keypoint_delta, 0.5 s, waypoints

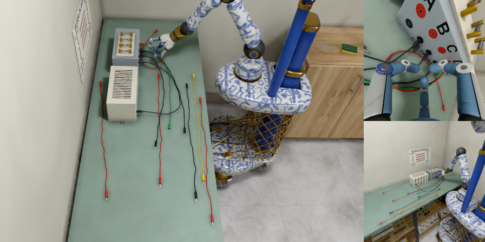R -70 1306 1632, -73 68 3, -30 -37 88, 23, tips 0 -19 132, 17 10 132, -18 10 133. Base. Camera 1397, 6 76 65, 100 -7 0

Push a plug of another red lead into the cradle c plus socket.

R504470430515510562543516559t500500500i499499500m501500500 B500500500
